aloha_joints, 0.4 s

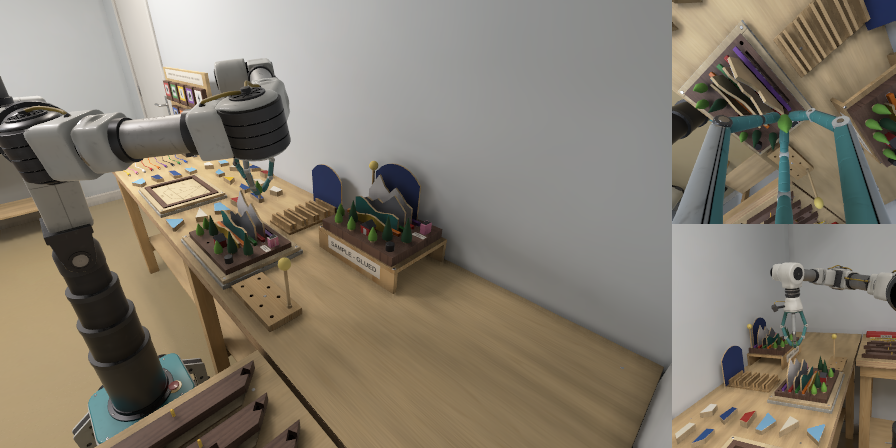R joints 99 50 -87 113 -87 101 -46, 439 -177 180, 4 -10 -99, 33 -94 11, 16, tips 0 -13 198, 13 7 199, -13 8 199. Torso joints 383. Base. Camera 31 -996 554, 56 67 -48, 76 -65 -2
[1.736, 0.869, -1.517, 1.968, -1.511, 1.756, -0.808, 0.09, 0.000, -0.013, 0.198, 0.013, 0.007, 0.199, -0.013, 0.008, 0.199, 0.383, 0.000, 0.000, 0.000]

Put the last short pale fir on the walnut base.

[1.679, 0.790, -1.557, 2.277, -1.530, 1.683, -0.549, 0.01, 0.000, 0.000, 0.193, -0.008, -0.004, 0.191, 0.006, -0.003, 0.191, 0.382, 0.000, 0.000, 0.000]
